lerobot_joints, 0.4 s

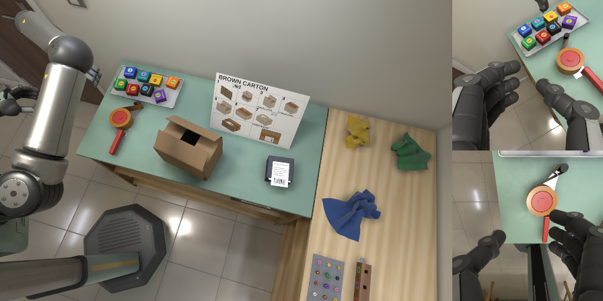R joints 109 30 -121 79 -73 20 -109, 614 -254 309, -2 0 -100, -40 -92 1, 54, tips 0 -37 145, 23 35 147, 0 35 147, -23 35 147. L joints 51 31 -59 116 -52 -42 159, 558 -61 324, 53 -58 -62, -83 -49 -26, 20, tips 0 20 145, 23 -18 147, 0 -18 147, -23 -18 147. Torso joints 908. Base. Camera -156 -672 1224, 34 -8 -94, -23 -97 0
{"right_j1.pos": 108.9, "right_j2.pos": 30.3, "right_j3.pos": -121.3, "right_j4.pos": 79.2, "right_j5.pos": -72.6, "right_j6.pos": 20.4, "right_j7.pos": -108.9, "right_grip.pos": 43, "right_thumb_x.pos": 0.0, "right_thumb_y.pos": -37.2, "right_thumb_z.pos": 145.1, "right_index_x.pos": 23.0, "right_index_y.pos": 34.8, "right_index_z.pos": 146.6, "right_middle_x.pos": 0.0, "right_middle_y.pos": 34.6, "right_middle_z.pos": 146.8, "right_ring_x.pos": -23.0, "right_ring_y.pos": 35.1, "right_ring_z.pos": 146.8, "left_j1.pos": 50.9, "left_j2.pos": 30.8, "left_j3.pos": -58.9, "left_j4.pos": 116.1, "left_j5.pos": -52.1, "left_j6.pos": -41.5, "left_j7.pos": 158.7, "left_grip.pos": 16, "left_thumb_x.pos": 0.0, "left_thumb_y.pos": 19.9, "left_thumb_z.pos": 144.7, "left_index_x.pos": 23.0, "left_index_y.pos": -17.7, "left_index_z.pos": 146.5, "left_middle_x.pos": 0.0, "left_middle_y.pos": -17.7, "left_middle_z.pos": 146.6, "left_ring_x.pos": -23.0, "left_ring_y.pos": -18.3, "left_ring_z.pos": 146.6, "t1.pos": 908.3, "forward.pos": 0.0, "left.pos": 0.0, "turn_left.pos": 0.0}

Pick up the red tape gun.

{"right_j1.pos": 103.0, "right_j2.pos": 39.3, "right_j3.pos": -121.2, "right_j4.pos": 95.2, "right_j5.pos": -67.1, "right_j6.pos": 7.4, "right_j7.pos": -98.6, "right_grip.pos": 43, "right_thumb_x.pos": 0.0, "right_thumb_y.pos": -37.2, "right_thumb_z.pos": 145.5, "right_index_x.pos": 23.0, "right_index_y.pos": 34.6, "right_index_z.pos": 146.7, "right_middle_x.pos": 0.0, "right_middle_y.pos": 34.9, "right_middle_z.pos": 146.9, "right_ring_x.pos": -23.0, "right_ring_y.pos": 35.1, "right_ring_z.pos": 147.0, "left_j1.pos": 50.9, "left_j2.pos": 30.8, "left_j3.pos": -58.9, "left_j4.pos": 115.7, "left_j5.pos": -52.0, "left_j6.pos": -41.4, "left_j7.pos": 158.5, "left_grip.pos": 16, "left_thumb_x.pos": 0.0, "left_thumb_y.pos": 20.7, "left_thumb_z.pos": 145.2, "left_index_x.pos": 23.0, "left_index_y.pos": -18.2, "left_index_z.pos": 146.9, "left_middle_x.pos": 0.0, "left_middle_y.pos": -17.0, "left_middle_z.pos": 146.1, "left_ring_x.pos": -23.0, "left_ring_y.pos": -18.5, "left_ring_z.pos": 146.9, "t1.pos": 908.2, "forward.pos": 0.4, "left.pos": 0.7, "turn_left.pos": 0.1}
